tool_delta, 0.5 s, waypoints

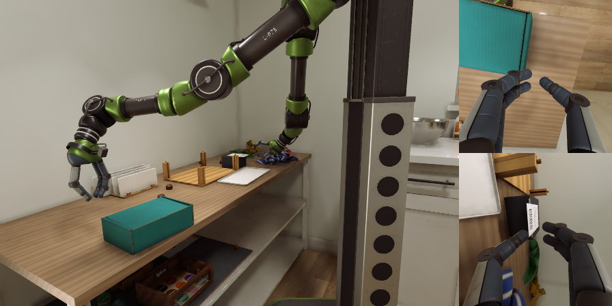R 147 303 1668, -93 21 30, -20 -98 7, 22, tips 0 -20 145, 12 19 147, -12 19 147. L -387 245 757, 11 99 -7, -53 0 -85, 12, tips 0 15 146, 12 -14 147, -12 -14 146. Base. Camera 407, -1 18 98, 100 3 0

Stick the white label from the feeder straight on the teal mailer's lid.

R503483542478500500490t500504499i500496499m500496499 L499499499500500500501t500500500i500500500m500500500 B500500500
